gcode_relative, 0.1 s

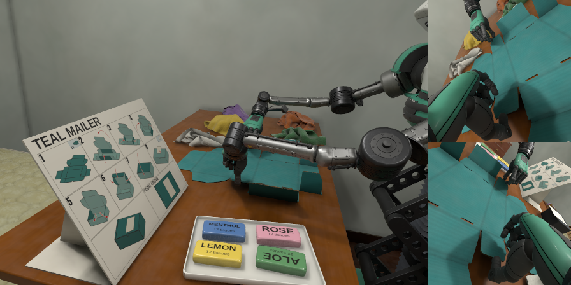R 602 -152 30, 3 16 -99, 15 97 17, 23, tips 15 19 108, 17 70 107, 6 43 74, -10 40 66, -21 39 60. L 605 154 29, 2 -16 -99, -13 98 -16, 23, tips 16 -19 108, 17 -70 108, 6 -44 74, -10 -40 66, -21 -39 60. Base. Camera 478 1003 434, 23 -92 -32, -96 -26 5

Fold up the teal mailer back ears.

T1 G91 G1 X0.0 Y6.6 Z7.4 A0.0 B0.0 C0.0 S13.7
T1 M100 (thumb) -0.3 1.4 -0.9
T2 G91 G1 X-1.1 Y-6.1 Z6.7 A0.0 B0.0 C0.0 S5.7
T2 M100 (thumb) -0.3 -1.1 0.4
